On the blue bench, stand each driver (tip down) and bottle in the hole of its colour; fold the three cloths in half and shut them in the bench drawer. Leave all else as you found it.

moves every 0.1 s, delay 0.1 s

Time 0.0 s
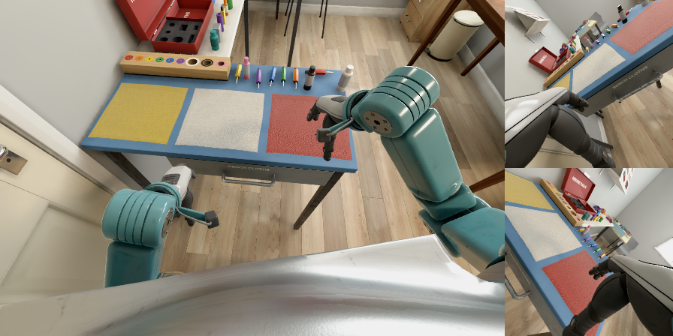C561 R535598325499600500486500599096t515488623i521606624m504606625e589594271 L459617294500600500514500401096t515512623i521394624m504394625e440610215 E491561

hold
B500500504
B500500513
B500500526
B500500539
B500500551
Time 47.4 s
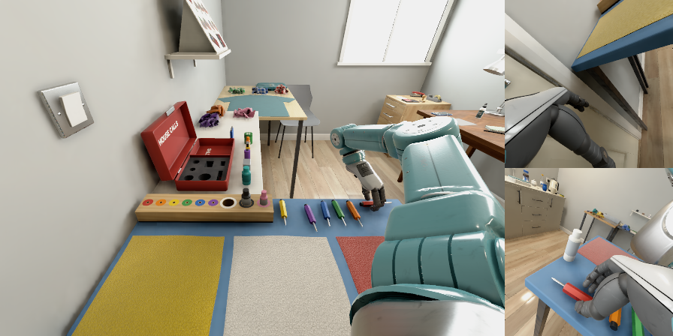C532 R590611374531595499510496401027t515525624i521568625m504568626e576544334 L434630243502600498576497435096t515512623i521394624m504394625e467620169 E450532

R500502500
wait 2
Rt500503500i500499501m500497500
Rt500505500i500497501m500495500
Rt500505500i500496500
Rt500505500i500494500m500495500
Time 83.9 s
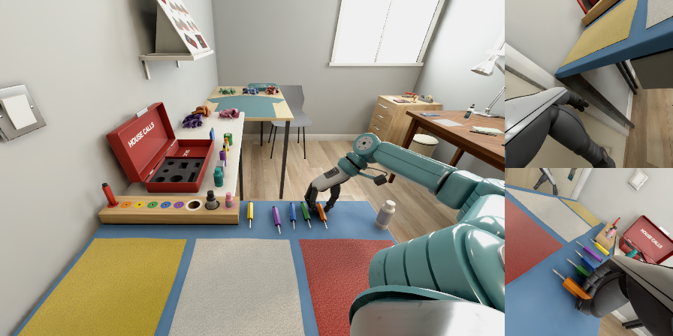C532 R548613368496600492400497501016t515528625i521560626m504559626e598562310 L433631243502600498576497435096t515512623i521394624m504394625e466620169 E450532

Rt500507498i500498499m500499499
Rt501512496i500496498m500498498
Rt501518495i500494497m500497498
Rt501517495i500493497
R499503499m501495498
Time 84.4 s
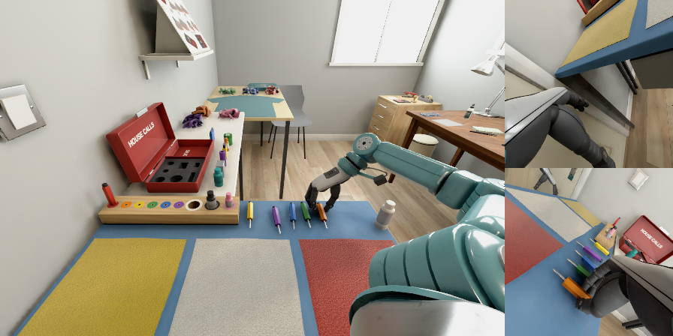C532 R548613368497600492400497501014t516529625i521559625m504559625e598562310 L433631243502600498576497435096t515512623i521394624m504394625e466620169 E450532

Ri499492498
hold
hold
R500501499
R500499500
R500497500
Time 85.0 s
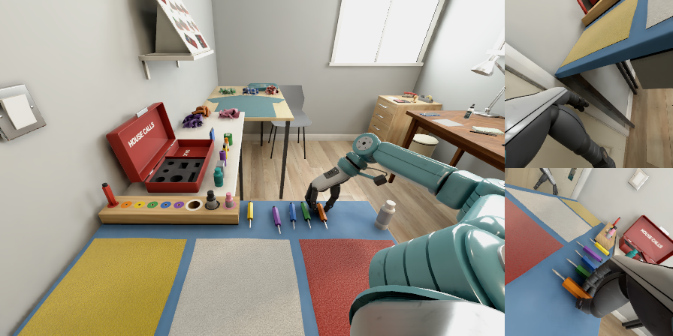C532 R548613368497600492400497501014t515530625i521559625m505559625e598562310 L433631243502600498576497435096t515512623i521394624m504394625e466620169 E450532

R500494500
R500493499
R500492500
R500491500
R500491500
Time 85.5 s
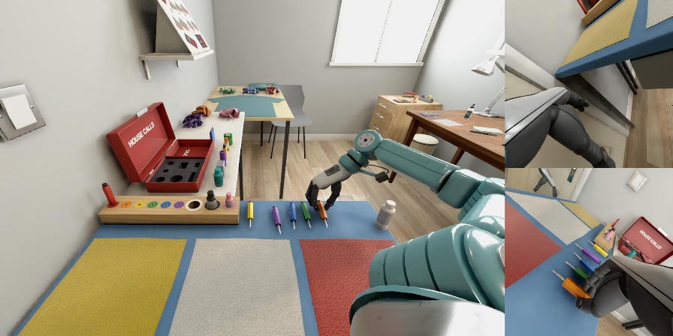C532 R548610368496600492400496501014t516530624i521559626m505559626e599561309 L433631243502600498576497435096t515512623i521394624m504394625e466620169 E450532

R500495500
hold
hold
hold
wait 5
R500494500
